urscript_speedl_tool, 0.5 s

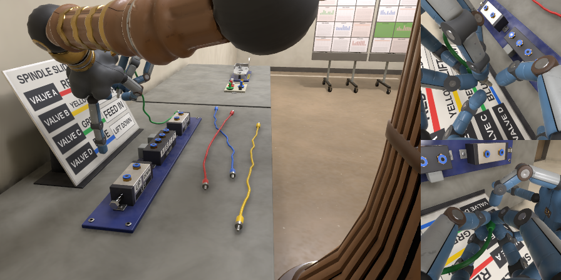R -235 184 842, -23 76 -61, -78 -52 -35, 8, tips 0 -14 178, 13 0 178, 1 14 178, -14 0 178. L -241 214 819, 13 64 75, 98 1 -18, 27, tips 0 24 163, 138 -1 164, 0 -23 163, -144 0 159. Base. Camera 414, 0 38 93, 100 0 0

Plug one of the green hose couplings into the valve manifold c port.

speedl(in_tool([0.000, 0.000, 0.000, 0.00, 0.00, 0.00]), a=5) # right
rq_move(255) # right
set_thumb([0.000, 0.001, 0.000]) # right
set_index([0.001, 0.000, 0.001]) # right
set_middle([0.000, 0.001, 0.001]) # right
set_ring([-0.001, 0.000, 0.001]) # right
speedl(in_tool([-0.054, 0.001, -0.092, -0.01, -0.01, -0.01]), a=5) # left
rq_move(220) # left
set_thumb([0.000, 0.000, 0.000]) # left
set_index([0.005, 0.001, -0.006]) # left
set_middle([0.000, 0.000, 0.000]) # left
set_ring([-0.002, 0.000, -0.001]) # left
set_base([0.000, 0.000, 0.000])
